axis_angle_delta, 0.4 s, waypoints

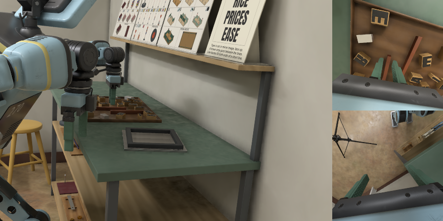R 380 -305 118, 0 0 -100, 0 100 0, 110. L 332 440 65, 0 1 -100, -34 94 0, 25. Base. Camera 626 -1198 410, -3 98 -22, 100 5 8

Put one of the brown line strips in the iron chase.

right position: 0.0 0.0 0.0
left position: 4.0 1.8 -0.6; rotation: -0.03 0.04 1.00 2.3
base: 0.0 0.0 0.0
